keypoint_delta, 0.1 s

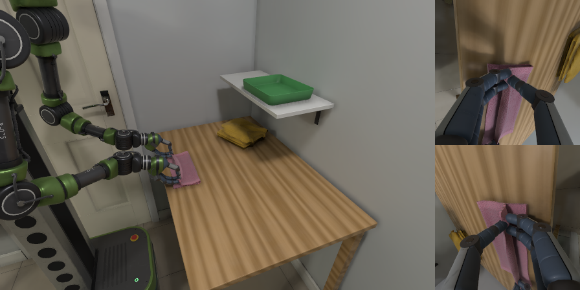R -199 646 776, 58 79 21, -77 61 -18, 0, tips 0 -9 145, 12 5 146, -12 3 146. L -267 644 975, 56 79 26, 71 -61 34, 0, tips 0 8 145, 12 -2 145, -12 -5 146. Base. Camera 1457, -2 52 85, 100 3 0

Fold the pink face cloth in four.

R500499499504496502497502500t500534475i500473484m500475484 L500499500504496502498502499t500466475i500525484m500527483
